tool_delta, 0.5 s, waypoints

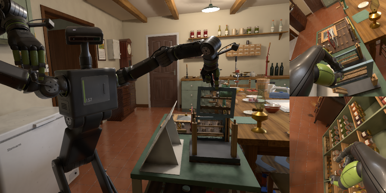R -311 27 562, 0 100 0, 72 0 -69, 22, tips 15 21 124, 15 72 125, 6 43 74, -10 40 66, -21 39 60. L 339 131 931, 18 98 -1, -11 1 -99, 1, tips 15 -36 125, 23 -51 126, 6 -54 125, -10 -43 56, -22 -42 51. Base. Camera 514, -1 17 99, 100 4 0

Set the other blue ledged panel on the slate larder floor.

R500500500500500500500t500500500i500500500m500500500r500500500l500500500 L495500521500500499499t504485495i499503498m499506497r500500500l501500500 B500500500
